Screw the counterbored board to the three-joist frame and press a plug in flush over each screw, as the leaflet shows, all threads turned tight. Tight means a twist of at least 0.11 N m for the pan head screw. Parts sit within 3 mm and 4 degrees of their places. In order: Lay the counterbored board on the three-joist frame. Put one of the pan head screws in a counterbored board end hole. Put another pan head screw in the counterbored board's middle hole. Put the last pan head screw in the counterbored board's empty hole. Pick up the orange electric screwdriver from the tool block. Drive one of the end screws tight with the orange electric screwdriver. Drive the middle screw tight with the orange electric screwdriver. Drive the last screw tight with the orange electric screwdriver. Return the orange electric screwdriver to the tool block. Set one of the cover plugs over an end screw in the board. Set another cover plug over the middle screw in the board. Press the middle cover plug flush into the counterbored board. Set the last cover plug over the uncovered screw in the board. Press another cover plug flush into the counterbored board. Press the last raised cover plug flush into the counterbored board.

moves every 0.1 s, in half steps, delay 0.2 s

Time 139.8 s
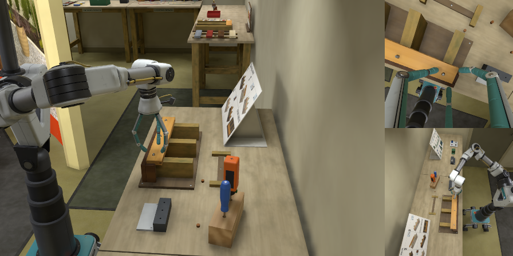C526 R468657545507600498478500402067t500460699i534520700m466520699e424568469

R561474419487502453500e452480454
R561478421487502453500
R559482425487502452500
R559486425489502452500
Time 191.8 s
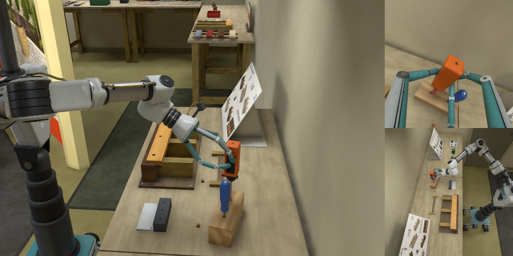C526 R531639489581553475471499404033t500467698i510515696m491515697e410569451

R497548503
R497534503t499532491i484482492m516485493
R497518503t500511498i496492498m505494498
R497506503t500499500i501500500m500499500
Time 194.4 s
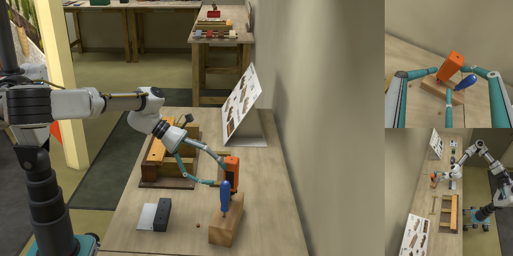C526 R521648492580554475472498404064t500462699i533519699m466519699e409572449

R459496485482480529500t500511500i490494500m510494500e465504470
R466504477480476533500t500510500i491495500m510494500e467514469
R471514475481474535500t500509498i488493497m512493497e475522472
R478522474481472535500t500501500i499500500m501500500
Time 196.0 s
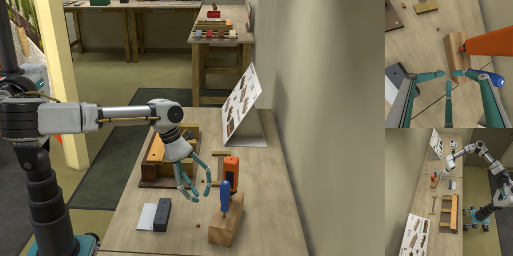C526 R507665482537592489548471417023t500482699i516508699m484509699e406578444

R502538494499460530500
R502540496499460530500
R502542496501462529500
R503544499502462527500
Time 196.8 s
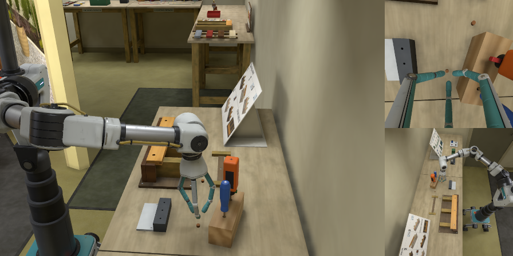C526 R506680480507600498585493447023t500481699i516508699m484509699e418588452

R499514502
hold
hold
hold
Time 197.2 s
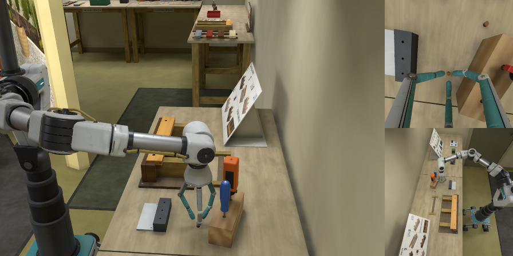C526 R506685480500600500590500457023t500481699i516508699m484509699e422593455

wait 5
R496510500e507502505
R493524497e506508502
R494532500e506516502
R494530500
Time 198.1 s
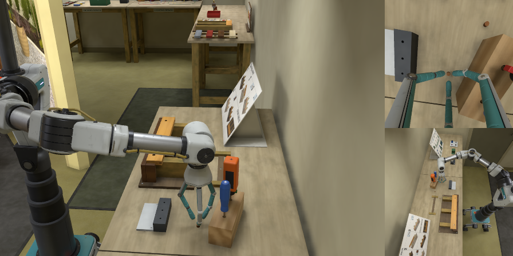C526 R506686480500600500590500457023t500481699i516508699m484509699e422593455

R497518501
R497508501
hold
Rt500503500i498499500m502499500
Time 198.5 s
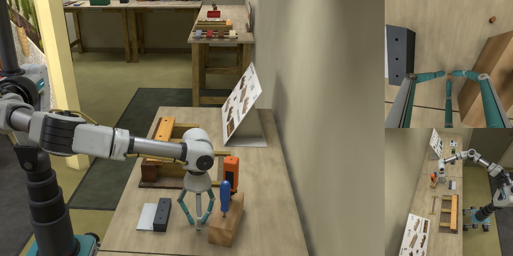C526 R506691479500600500590500457023t500481699i516508699m484509699e422594455

Rt500505500i496498500m504498500
Rt500505500i496498500
Rt500505500i496498500m504498500
Rt500505500i496498500m504498500
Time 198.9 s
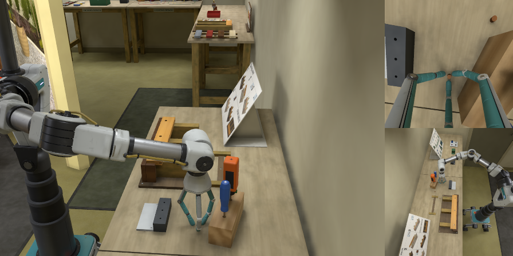C526 R506691479500600500590500457019t500484699i514507699m486508699e422594455

Rt500505500i496498500m504498500
Rt500501500i496498500m504498500
Rt500503498i495497498m504498498
Ri496498498
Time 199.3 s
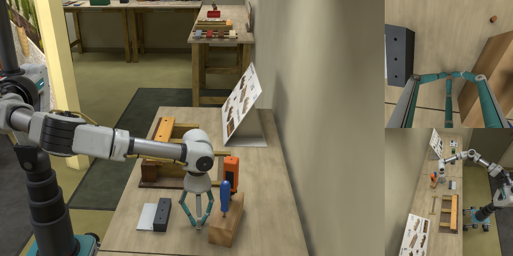C526 R506691479500600500590500457009t500490700i510506700m490506700e422594455

hold
R497498503
Rt500503500
hold
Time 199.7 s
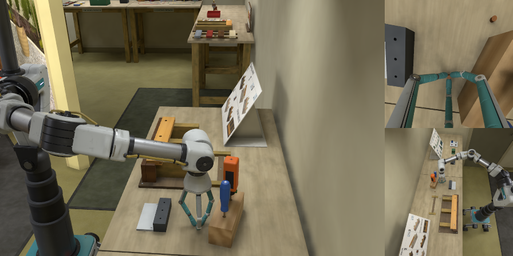C526 R506691479500600500590500457008t500490699i509505699m490505699e422594455

hold
hold
R497480503
R495460507499502502500
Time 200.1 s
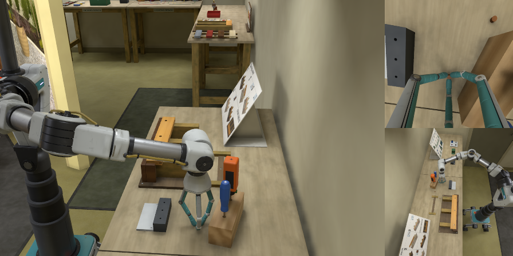C526 R506691480500600500590500457008t500490699i509505699m490506699e422594455

R486442523500504500500
R474434541500508500500
R460430566500512500500
R447430586499516502500
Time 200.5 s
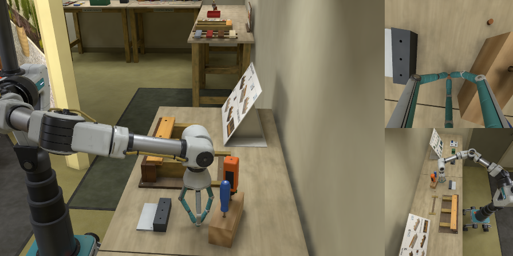C526 R505687480500600500590500456008t500490699i509505699m490506699e422592455

R440430603499518502500
R435434612500520500500e492450508
R432438613500522500500e495454511
R431442614500524500500e499454517
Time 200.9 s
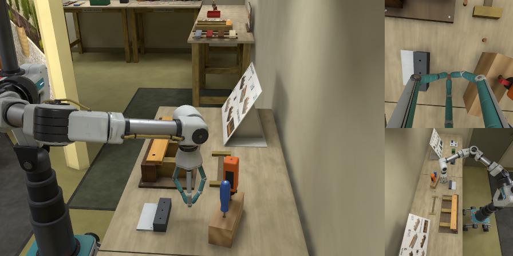C526 R498676493500600500586500449008t500490699i509505699m490506699e419585454

R431446616499524502500
R431448616499524502500
R430452618500524500500
R430454618502524501500
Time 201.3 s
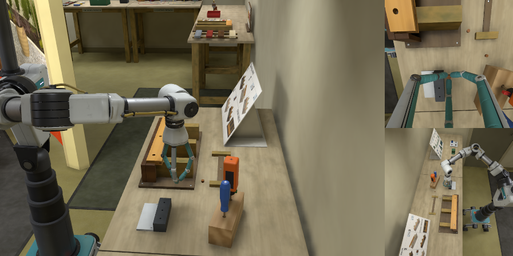C526 R487666511500600500579500438008t500490699i509505699m490506699e419577457

R429458620502524501500e515462543
R429464620502522501500e518462551
R433476611500518500500e520468551
R439488600500514500500e521476550
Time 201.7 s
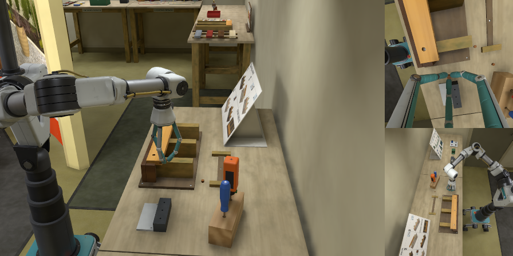C526 R476659531500600500570500428008t500490699i509505699m490506699e421570463

R454502574500510500500e517488537
R469512550502508501500e513498525
R482512527
hold
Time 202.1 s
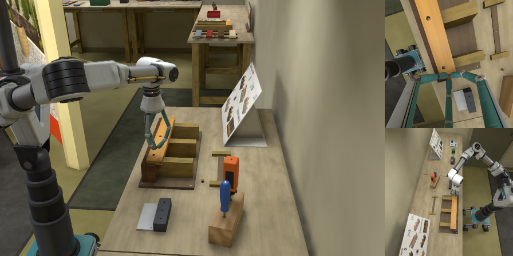C526 R467656547500600499563499422008t500490699i509505699m490506699e424565472

hold
hold
hold
hold
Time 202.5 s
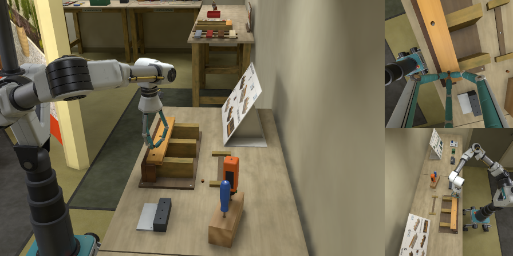C526 R465658550500600500561500421008t500490699i509505699m490506699e425565473

hold
R499498502
R499500502
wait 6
R497510501
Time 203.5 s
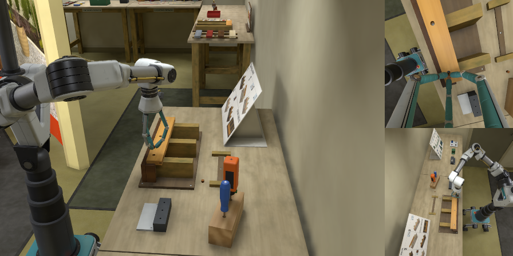C526 R465659550500600500561500421008t500490699i509505699m490506699e426565473

R497524503
R495532502
R497530503
R497524501
R497518501t500502499i497498499m502498499
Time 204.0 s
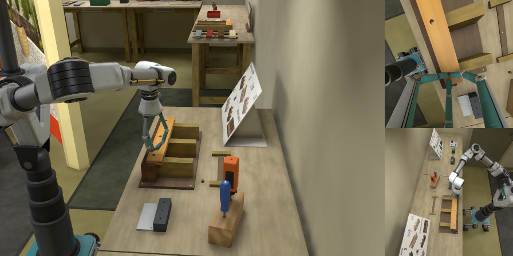C526 R465662551500600500561500421008t500490699i509505699m490506699e426567473

Rt500501500i499499500m501499500
Rt500499500i501500500m499500500
Rt500499500i501501500m499501500
Rt500498500i502501500m498501500
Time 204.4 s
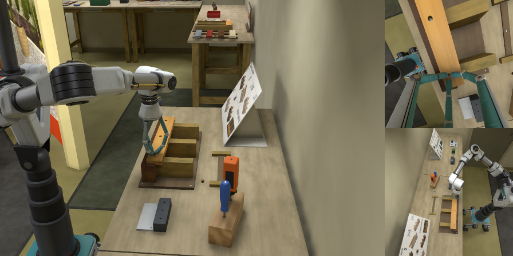C526 R465665550500600500561500421009t500490699i509506699m490506699e427568473

Rt500497500i502501500m498502500
Rt500497500m499501500
Rt500498500
hold
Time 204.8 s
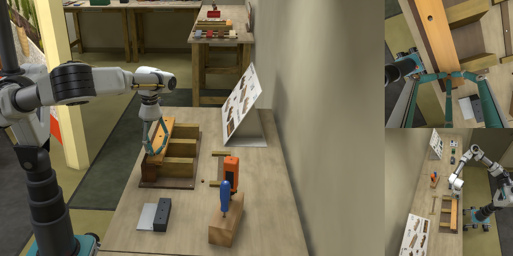C526 R465665550500600500561500421015t500487700i512507699m488507699e427568473

hold
R499488502
R501478503
R501472503i501500500
R501472503
R499480502
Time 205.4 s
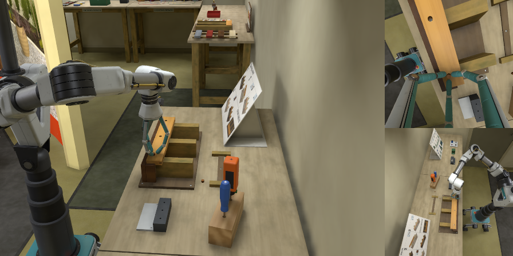C526 R465664550500600500561500421016t500485700i512507699m488507699e427568473

hold
hold
hold
hold
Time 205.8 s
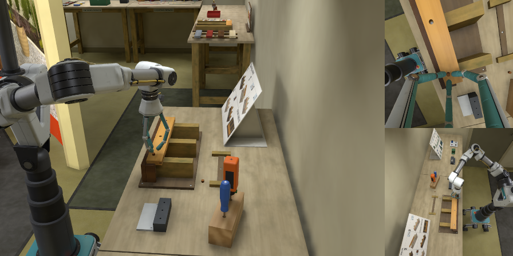C526 R465661550500600500561500421016t500485700i513507700m488507699e426567473

Rt500496501i504502501m496502501
Rt500476505i520512505m479512505
Rt500450506i545526506m455526506
Rt500441500i558534500m442533500
Rt500448494i546527494m454527494
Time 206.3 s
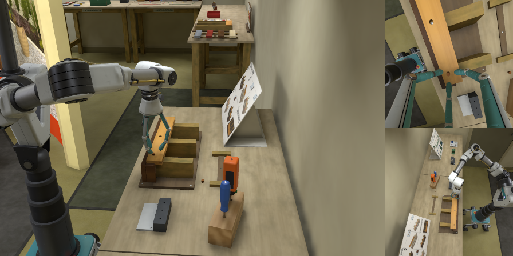C526 R465661550500600500561500421051t500467704i527515704m473516704e426567473

hold
hold
hold
Rm499500500
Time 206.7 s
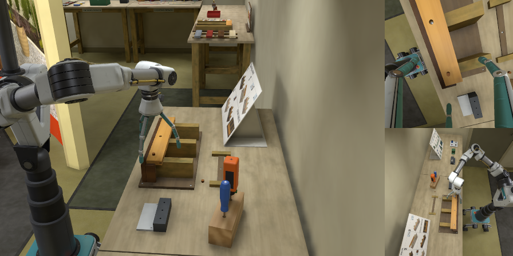C526 R465661550500600500561500421175t500405700i582547700m418548700e426567473

R501490503t500505500i496498500m505497500
R506474500t500511500i491495500m510494500
R518456499t500511500i490495500m510494500
R532440496t500511500i491495500m509494500e493480506
R549432492498504499500t500511500i491495500m510494500
R565430490t500511500i491495500m510495500
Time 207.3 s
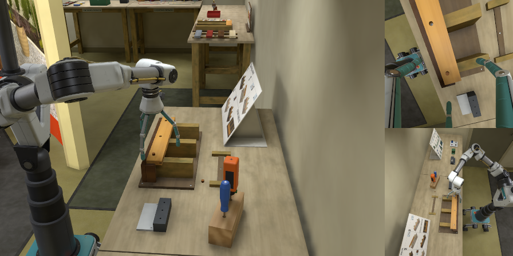C526 R467658550500600500561500421157t500415700i574543700m427542700e426566473

R574438487500506500500t500510500i491495500m510495500
R581446486500508500500t500511500i491494500m510494500
R584460485500508500500t500511500i491494500m509494500
R583474487500508500500t500511500i491494500m510494500
